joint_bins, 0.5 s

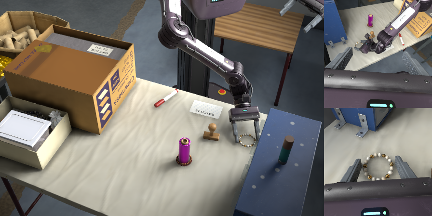R joints 83 23 -118 82 -34 -56 -29, 669 -140 766, 81 -21 -55, -25 -97 1, 73. L joints 88 61 -58 108 -64 33 -99, 494 97 1138, 16 -82 -54, -97 -23 6, 110. Torso joints 646. Camera 1508 -808 1958, -66 25 -71, 36 93 -1

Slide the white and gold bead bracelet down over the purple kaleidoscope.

135 136 132 138 123 130 127 141 128 128 128 128 128 128 128 255 128
